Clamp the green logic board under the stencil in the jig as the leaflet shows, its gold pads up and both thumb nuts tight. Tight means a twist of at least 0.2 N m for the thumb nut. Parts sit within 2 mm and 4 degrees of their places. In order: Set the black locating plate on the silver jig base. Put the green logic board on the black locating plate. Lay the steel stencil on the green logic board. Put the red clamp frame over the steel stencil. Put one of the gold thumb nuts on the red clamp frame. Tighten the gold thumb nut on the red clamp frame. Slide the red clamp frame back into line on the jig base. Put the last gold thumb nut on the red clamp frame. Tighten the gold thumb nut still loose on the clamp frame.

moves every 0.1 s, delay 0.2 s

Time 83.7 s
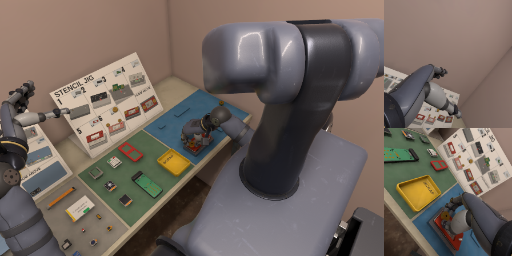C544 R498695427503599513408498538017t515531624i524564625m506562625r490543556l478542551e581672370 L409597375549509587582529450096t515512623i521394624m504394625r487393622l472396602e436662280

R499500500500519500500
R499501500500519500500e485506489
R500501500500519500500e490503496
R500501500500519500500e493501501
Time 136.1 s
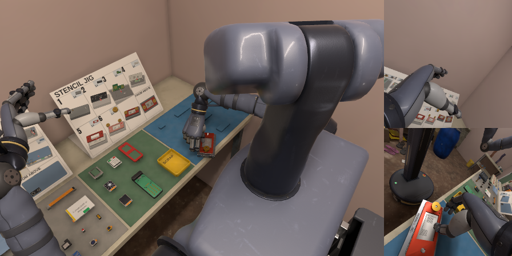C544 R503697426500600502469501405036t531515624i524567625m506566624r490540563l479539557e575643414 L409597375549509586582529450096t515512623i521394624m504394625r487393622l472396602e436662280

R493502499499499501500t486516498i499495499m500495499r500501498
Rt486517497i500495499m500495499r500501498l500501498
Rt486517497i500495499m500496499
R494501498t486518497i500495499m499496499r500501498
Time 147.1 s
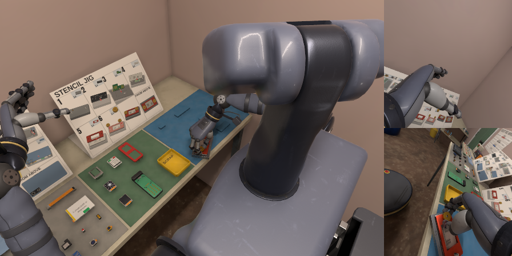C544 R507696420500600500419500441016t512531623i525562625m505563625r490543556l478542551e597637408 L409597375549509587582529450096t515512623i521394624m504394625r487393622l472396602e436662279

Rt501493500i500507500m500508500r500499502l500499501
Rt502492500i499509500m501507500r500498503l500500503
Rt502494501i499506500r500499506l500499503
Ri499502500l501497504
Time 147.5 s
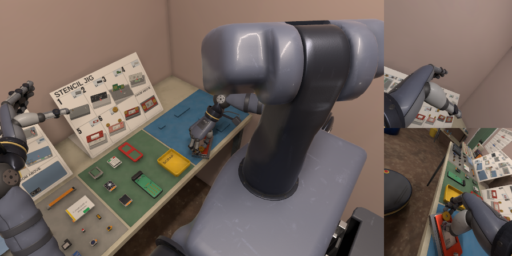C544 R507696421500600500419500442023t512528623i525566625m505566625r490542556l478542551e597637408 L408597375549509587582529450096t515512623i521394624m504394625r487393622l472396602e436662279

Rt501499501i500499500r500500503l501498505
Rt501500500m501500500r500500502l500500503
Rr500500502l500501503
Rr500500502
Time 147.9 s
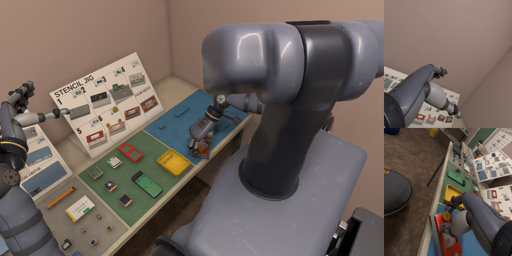C544 R507696421500600500419500442037t514521624i524573625m506572625r490540563l479539556e597637408 L408597375549509587582529450096t515512623i521394624m504394625r487393622l472396602e436662279

Rr500500502
Rl501499501
Rt501503500i500498500m500499500l501499500
Rt501507499i500496499m500497499r500500498l501500498
Rt500502500i500499500m500499500r500500501l500500499
R499499500t500498500i500501500r500500501l500500501
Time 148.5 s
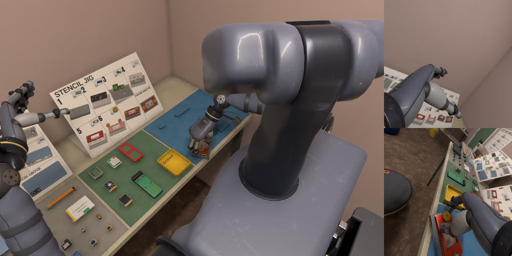C544 R507696421500600500419500442035t515522624i524572625m507572625r490540566l479539560e597637408 L408597375549509587582529450096t515512623i521394624m504394625r487393622l472396602e436662279

R499499500500505500500m500501501l500500501
R499500500500513500500
R500500500500522500500
R501500500501530500500
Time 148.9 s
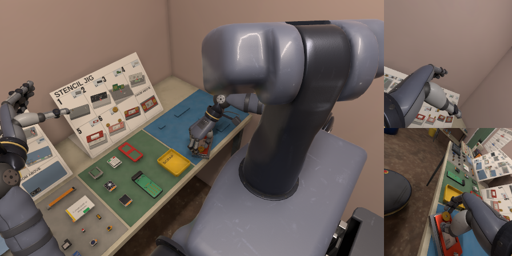C544 R507696421500600500417500444033t515523624i524571625m507571625r490540566l479539560e597637408 L408597375549509587582529450096t515512623i521394624m504394625r487393622l472396602e436662279

R501499499501534500500
R500499498500535500500
R499500499500529500500
R499501500500519501500
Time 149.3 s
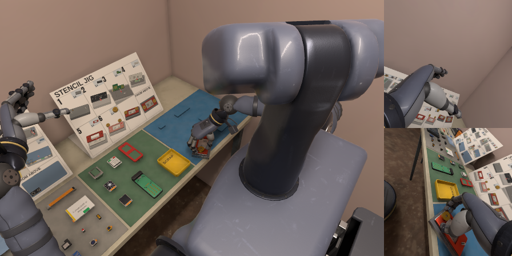C544 R507696421500600501401500484034t515522624i524571625m507571626r490540566l479539559e605633405 L409597375549509586582529450096t515512623i521394624m504394625r487393622l472396602e436662279

R500501501500511500500
hold
R500500500
hold
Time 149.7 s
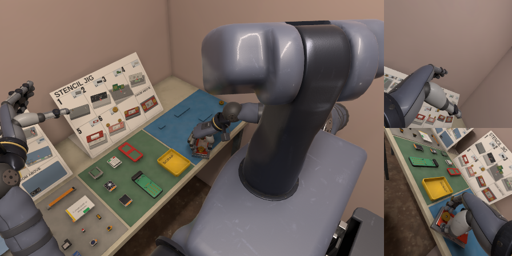C544 R507696421500600500401500516034t515522624i524571625m507571626r490540566l479539559e607636400 L408597375549509587582529450096t515512623i521394624m504394625r487393622l472396602e436662279

Rt500508500i500492500m500491499
Rt500502500i500499500m500498499
Rt501509498i499496499m500495498r500500498l500500499
Rt501517496i499493498m499493498r500500497l500500497
Rt500502501i500496501m500497501r500500501l500500501
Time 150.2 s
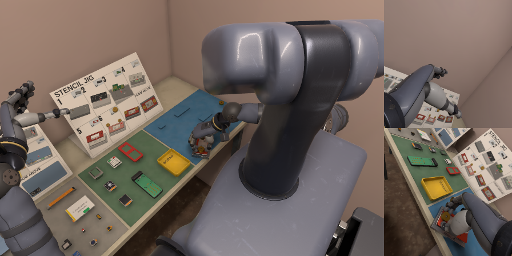C544 R507696421500600500401500516027t515526624i524567625m507567625r490540566l479539559e607636400 L408597375549509587582529450096t515512623i521394624m504394625r487393622l472396602e436662279

Rt500495501i501501501m500498502r500500502l500500501
Rt500503499i500499500m500500499r500500501
Rt501514496i499495498m500496498r500500497l501500498
Rt502521493i498491497m500493496
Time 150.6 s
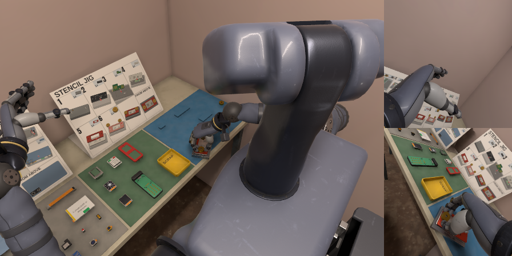C544 R507696421500600500401500516020t515529624i524565626m506563625r490540565l478539559e607636400 L409597375549509587582529450096t515512623i521394624m504394625r487393622l472396602e436662279

Rr500500497l501501497
R499499500500501501500t502520494i499490497m499491497r500500497
R498499500500502500500t502519494r500500497l501500498
R496499500500503500500r500500497l500500498
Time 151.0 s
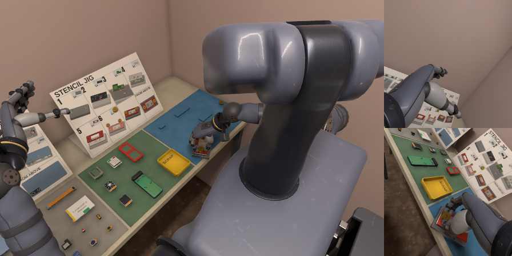C544 R507696421500600500401500516017t515531623i523564625m506562624r490540563l479539557e607636400 L409597375549509587582529450096t515512623i521394624m504394625r487393622l472396602e436662279

R495499501500505500500t503520493r500500497l500500498
R493499502500507500500
R491499503500508501500t504522493i499493498m500495498r500501498l500501498
R490499504500509501500
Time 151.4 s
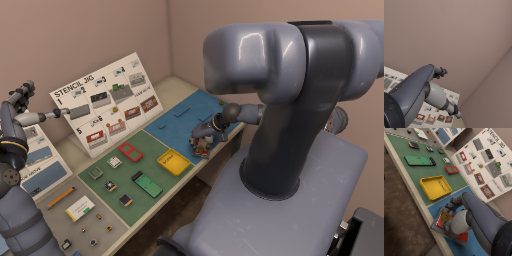C544 R507696421501600500402501521017t514529624i524562624m505560624r490540559l479540554e607638399 L409597375549509586582529450096t515512623i521394624m504394625r487393622l472396602e436662280

R489499505501510500500
R490500506501511500500t503523492r500501499l500501499
R491500506500511500500
R491499507500511500500
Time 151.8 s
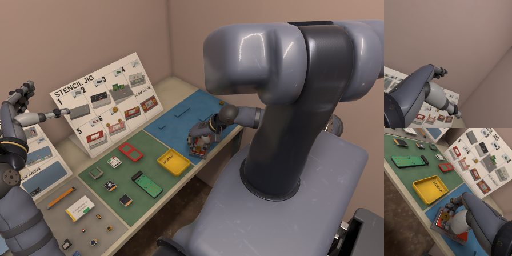C544 R503696422500600500406500534016t515529624i524562625m505559624r490541558l479541552e604644396 L409597375549509587582529450096t515512623i521394624m504394625r487393622l472396602e436662279

R491500508501511501500r499501499l500500499
R492500509501511501500t502522492
R493499508501510500500i498492497r499501499
R493500508501509500500m500497499r500501499
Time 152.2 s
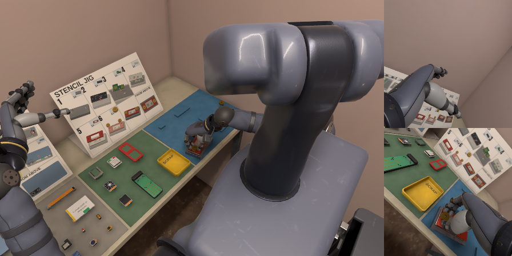C544 R501696423500600499412501547016t515530624i524562625m506559623r490541557l478542552e599651393 L409597375549509587582529450096t515512623i521394624m504394625r487393622l472396602e436662279

R494500508501508500500i498491497
R496499508501507500500t502521493m500498499r500501500 L500500502
R497499507500505500500
hold
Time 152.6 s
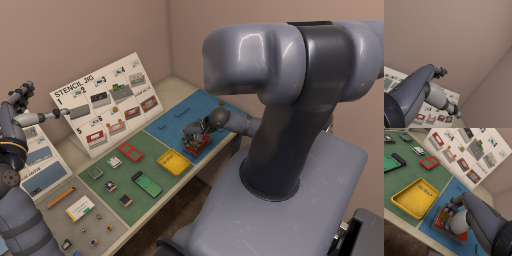C544 R498696425500600500420500560015t515530624i524563625m505558623r490543556l478542551e595656391 L409597375549509587582529450096t515512623i521394624m504394625r487393622l472396602e436662279

R500500505501501500500
Rm501500500
hold
R500500504
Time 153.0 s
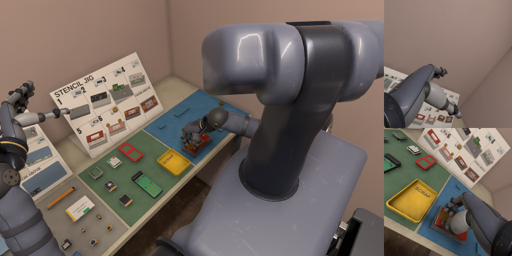C544 R497696426500600499422500563015t516531624i524563625m505557623r490543556l478542551e593657390 L409597375549509587582529450096t515512623i521394624m504394625r487393622l472396602e436662280

R499500503t500511497i499495498
R499499501t499500500i500499500m499500500
R498499500500498500500t500499500i500502500m499501500 L499501500
R498500500500492500500t500498500i500503500m500503500
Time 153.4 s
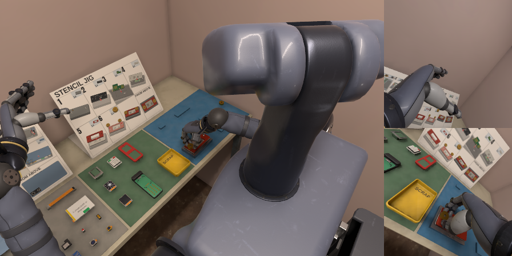C544 R497696426500600500423500563016t516530624i524564625m506558623r490543556l478542551e593657390 L409597375549509587582529450096t515512623i521394624m504394625r487393622l472396602e436662280

R499500499500489500500t500498500i500504500m500504500
R499500498500488500500t500495500i500506500m500509501r500499502l500499501
R499500498500487500500t500494500m500509502r500500504l501497503
R500500499500488500500t500496500m501507501r500499505l501498505
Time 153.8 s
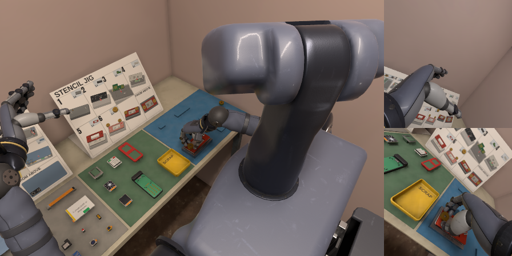C544 R496696426500600500417500555022t515527624i524567625m506561623r490543556l478542551e594655393 L408597375549509587582529450096t515512623i521394624m504394625r487393622l472396602e436662279

R500500499500488500500m501504501r500499503
R500500499500488500500r500497504
R500500499500491500500r500498504l500500502
Rm500501500
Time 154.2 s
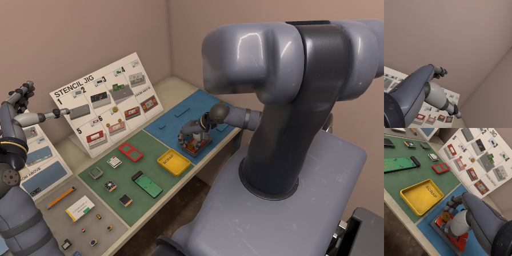C544 R496696425500600500408500538034t515522624i524571625m506570625r490542561l479539555e596650397 L408597375549509587582529450096t515512623i521394624m504394625r487393622l472396602e436662279

R500499500500499500500r500500502l500500502
R500499500r500500502
Rt500502500m500499500l501500502
Rt500508499i499498500m500496499r500500499l501500500
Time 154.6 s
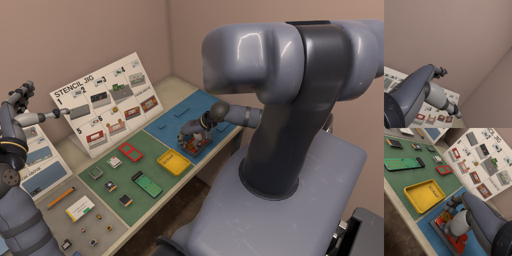C544 R496696425500600500405500530035t515522624i524571625m507571625r490540565l478539558e597648399 L408597375549509587582529450096t515512623i521394624m504394625r487393622l472396602e436662279

Rt500502500i500500501m500499500r500501500l501500501
Rt500508498i500496499m500496499r500501498l500500499
Rt500497501i500499500m500501501r500500501l500500501
hold
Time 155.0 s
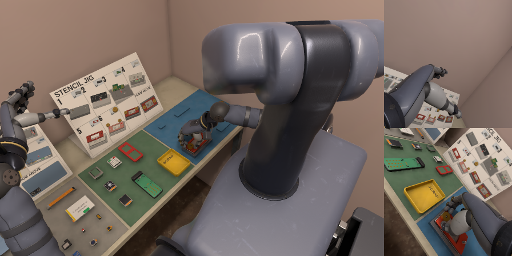C544 R496696425500600500405500530026t515528623i524569625m507568624r490541565l479539558e597648399 L408597375549509587582529450096t515512623i521394624m504394625r487393622l472396602e436662279

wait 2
Rt500505500i500497500m500496500
R501501499t500506500i500496500m500495500
Rt500506500i500496500m500495500
Rt500506500i500496500m500495500
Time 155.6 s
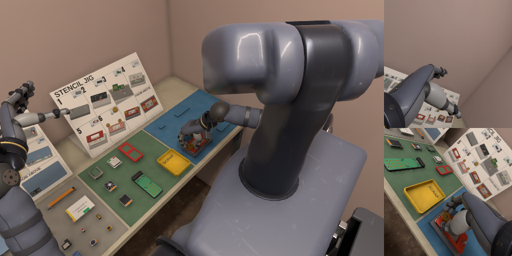C544 R496696425500600500405500530027t515526625i523568625m507568625r490540566l479539559e597648399 L408597375549509587582529450096t515512623i521394624m504394625r487393622l472396602e436662279

Rt500505499i500496500m500499499
Rt500502499i501500500m500498499
R500501500500502500500t501514495i499495498m499493497r500500499l500500499
R500501500500516500500t503526490i498489496m499487495r500500497l501500497
R500500500500529500500t504534485i497484494m499483492
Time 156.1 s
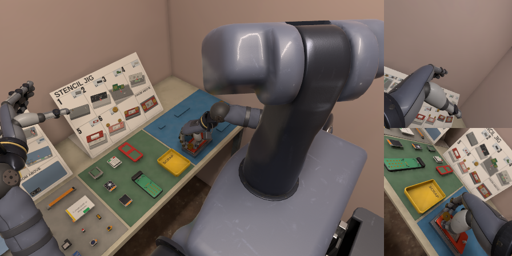C544 R496696425500600500405500531020t515529625i524565625m507565625r490540566l479539559e597648399 L408597375549509587582529450096t515512623i521394624m504394625r487393622l472396602e436662279

R500500500500522500500m499485493r500500497l501501497
Rt507531487m499484493r500500497l501500498
Rt509531487r500500497l500500498
Rr500500497l500500498
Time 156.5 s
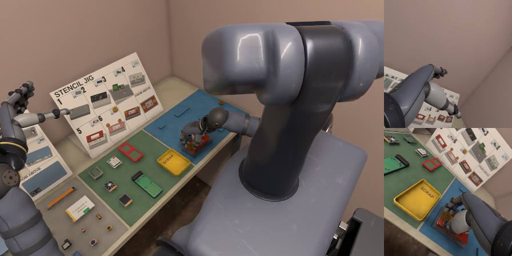C544 R496696424500600500418500557016t511533623i524563625m505563625r490540563l479540556e594655392 L408597375549509587582529450096t515512623i521394624m504394625r487393622l472396602e436662279

R500499501500502500500
R500499501500510500500t510532486r500501497l500501498
R500499501500517500500
R500499500500512500500
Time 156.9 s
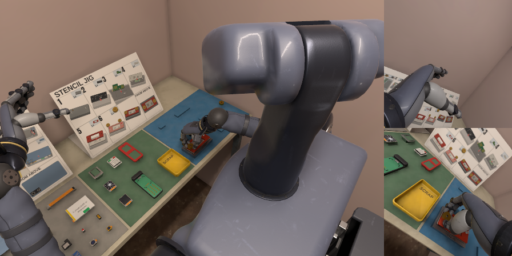C544 R496696424500600500418500557015t511532624i524563625m505562625r490540560l479540554e594656392 L408597375549509587582529450096t515512623i521394624m504394625r487393622l472396602e436662279

Rt511532486m501487494r500501498l500501499
R499499500501501500500
hold
R499499499i498485494m499487494r499501499l500501499
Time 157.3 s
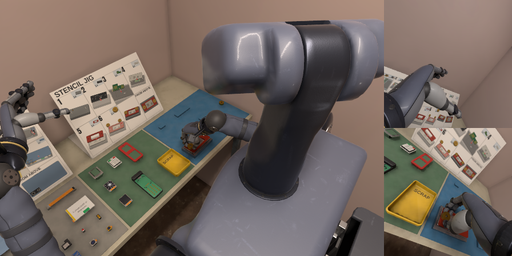C544 R496696425500600500428500570015t511532624i523563625m506561624r490541557l478541552e591660388 L408597375549509586582529450096t515512623i521394624m504394625r487393622l472396602e436662279

Rt509525490i498488496m499490495
Rt503509498i499496499m500496499r500501500
Rt500499500i500501500m500501500r501499501l500499501
Rt500498500i500502500m500502500
Rt501497500i500503500m500503500
Rt501497500i500504500m500504500
Rt503490500i500508500m500508500r500499502l500500502
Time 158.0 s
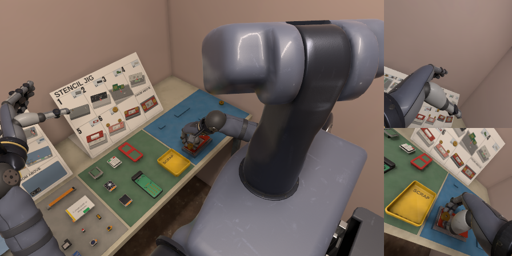C544 R496696425500600501429500570019t511530624i524564625m507563625r491542557l478541551e591660388 L409597375549509587582529450096t515512623i521394624m504394625r487393622l472396602e436662279

Rt503492500i500505500r499499506l500500503
Rt502495500l501499503
Rt501500500l501498504
Rr500500502
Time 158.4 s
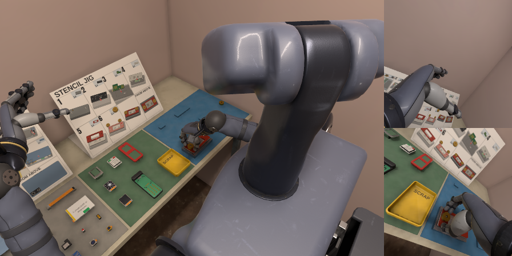C544 R496696425500600501429500570035t513522624i524572625m507571625r491540559l478541553e591660388 L408597375549509587582529450096t515512623i521394624m504394625r487393622l472396602e436662279

R501500500r500500502l500499504 L500500501
Rt501500500r500500502l500500502
Rr500500502l500500502 L500499500
L500499499
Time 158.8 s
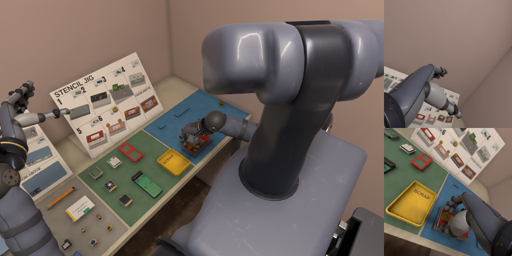C544 R496696425500600501429500570036t514521624i524572625m507572625r490540564l478539558e591660388 L408597375549509587582529450096t515512623i521394624m504394625r487393622l472396602e436662280

R500499500
R500493499
R500486500
R500481500
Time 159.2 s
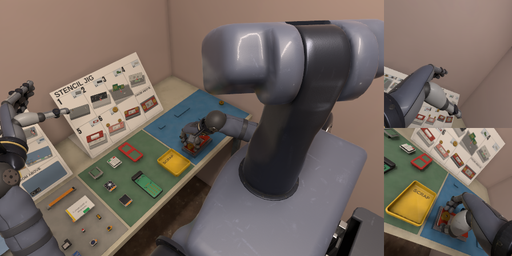C544 R496696425500600500429500570036t515521624i524572625m507572625r490540566l478539560e591660388 L408597375549509587582529450096t515512623i521394624m504394625r487393622l472396602e436662280

R499480500
R500488500
hold
hold
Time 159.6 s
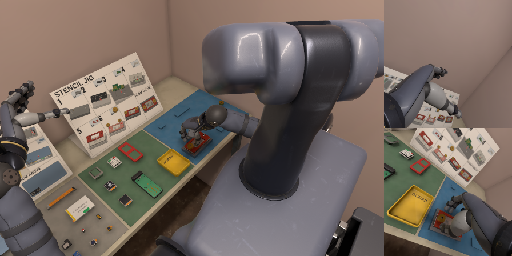C544 R496688425500600501429499570036t515521624i524572625m507572625r490540566l478539560e591658391 L408597375549509587582529450096t515512623i521394624m504394625r487393622l472396602e436662280

R500500500
Ri500501501
Rt500496501i500506502m499496498
Rt500486502i497516502m498483487
Rt500475501i496525500m499474469
Rt500473498i495526497m500477461
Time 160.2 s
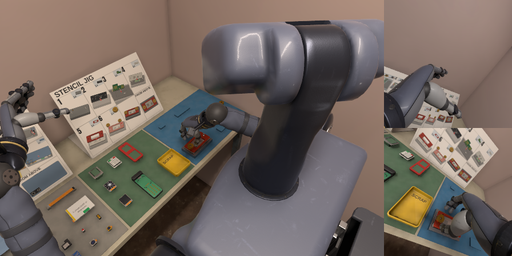C544 R496688425500600500429500570039t515519625i524576626m506569623r490540566l478539560e591658391 L408597375549509587582529450096t515512623i521394624m504394625r487393622l472396602e436662280

Rt500481497i494517497m501489468
hold
Rt500496499m501499493
Rm500501495
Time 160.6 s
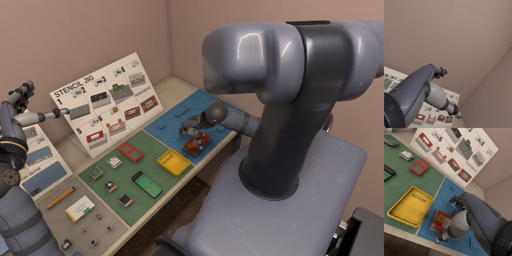C544 R496688425500600501429500570069t515490624i517605624m506543580r490540566l478539560e591658391 L408597375549509587582529450096t515512623i521394624m504394625r487393622l472396602e436662280

R501500501t500504501i499496501m500501497
R505500510501499499500t500512501i499488501
R510500521503497498500t500512501i500488500
R516500533505496496500t500511499i500492498
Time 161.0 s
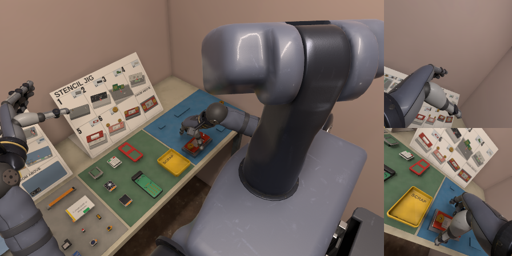C544 R497688425500600501428500570066t515491624i515600625m506544575r490540566l478539560e591658391 L408597375549509587582529450096t515512623i521394624m504394625r487393622l472396602e436662280

R521500542506495495500t500510493i500491488
R522500545507495495500t500512486i501488483
R522500545507495495500t501511484i501490485
R522500545507495496500t501510489i501492493
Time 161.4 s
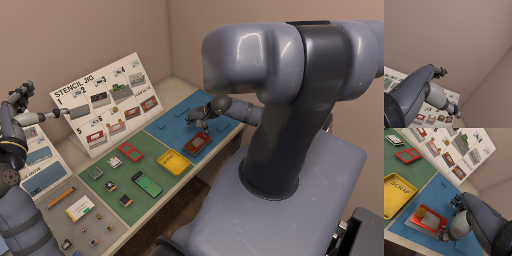C544 R504688441506599509424499565041t515507621i515583619m506544575r490540566l478539560e595651396 L408597375549509587582529450096t515512623i521394624m504394625r487393622l472396602e436662280

R522500546507494496500t500505494i500497498
R523500546507494495500i500497500
R523499545508495495500
R522500545508495495500t501504499i501495498m500500498r500500499l501500499
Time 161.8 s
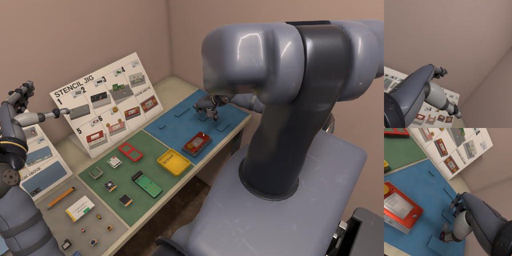C544 R513688460511598518419498559026t516518607i516574608m506544575r490540566l478539560e600642402 L408597375549509587582529450096t515512623i521394624m504394625r487393622l472396602e436662280

R522500545507495495500t500501500i500498499m500500499r500500501l501500500
R522500545507495495500t501504500i501495499m500500498r500500499l500500499
R522502545507495495500t500501501i499502501m500500501r500500501l500500501
R522508544507495496500
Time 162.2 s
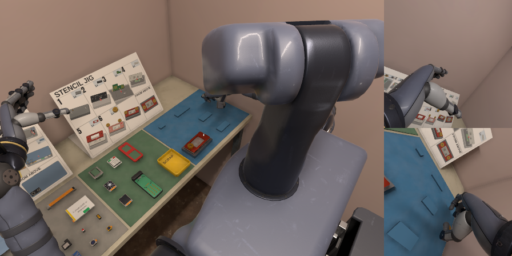C544 R524688481517594530415499552021t516521606i517571606m506544573r490540565l479539559e600635407 L408597375549509587582529450096t515512623i521394624m504394625r487393622l472396602e436662280

R520514540507495496500t500499500
R514518528i500501500
R508518516
R504513508
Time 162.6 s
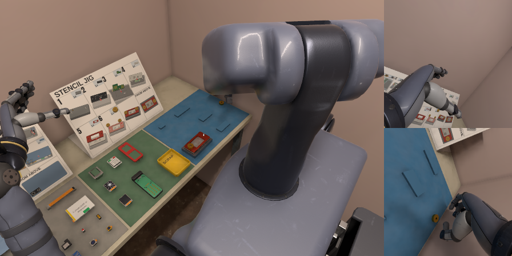C544 R534692502521589541411500545022t516522606i517572607m506544574r490540566l479539560e595633411 L408597375549509587582529450096t515512623i521394624m504394625r487393622l472396602e436662280

R501506503 L500500499
R500502500
R500500500
hold
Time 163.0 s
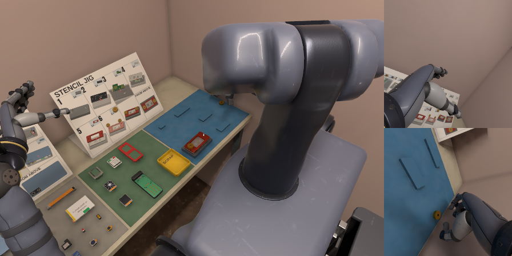C544 R536697505521588542410500544022t516521606i517572607m506544574r490540566l479539560e591636412 L408597375549509587582529450096t515512623i521394624m504394625r487393622l472396602e436662280

hold
R500511500497500501500
R500522500494500503500
R500522500
R500515500499500501500
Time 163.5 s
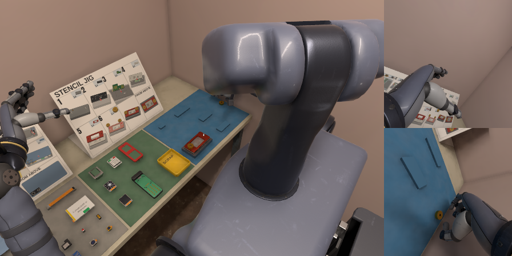C544 R536698505520589540410500545022t516521606i517572607m506544574r490540566l479539560e590637412 L409597375549509587582529450096t515512623i521394624m504394625r487393622l472396602e436662279

R500509499
R500504500
hold
R500500500
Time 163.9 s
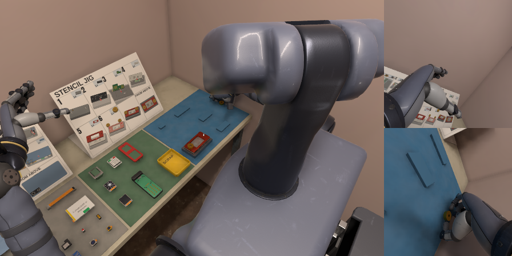C544 R536706505518591537410500545022t516521606i517572607m506544574r490540566l479539560e586640412 L408597375549509587582529450096t515512623i521394624m504394625r487393622l472396602e436662279

Rt500504500i500496500
Rt501511500i501489500
Rt500502500i500498500m500500499r500500499l500500499
Rt500499500i500498500m501500500
Rt500495500i500499500
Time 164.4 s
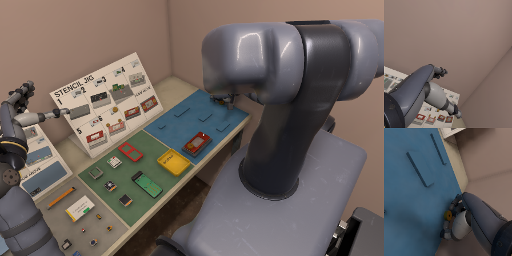C544 R536706505518591537410500545016t517525606i517568608m506544574r490540566l479539560e586640412 L408597375549509587582529450096t515512623i521394624m504394625r487393622l472396602e436662279

Rt500500499i501495499m500500499r500500499l500500499
Rt500502500i500497500m499500500r500500501l501500500
Rt500504500i500497500
Rt501504501m500500501
